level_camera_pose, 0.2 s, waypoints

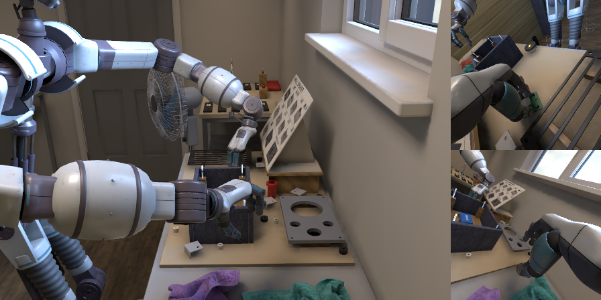R 35 552 925, 32 89 34, 60 -46 65, 62, tips 21 17 153, 34 99 154, 9 100 155. L 32 701 1580, 0 100 0, 43 -1 90, 23, tips 22 -35 154, 34 -78 155, 9 -79 155. Base. Camera 1588, -1 37 93, 100 3 0
R509638481532589534560454565062t500500500i500500500m500500500 L508675645500600500543499590023t500500500i500500500m500500500 B500500500

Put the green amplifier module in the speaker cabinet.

Rt500499500 L508675645500600501543499590021i500505500
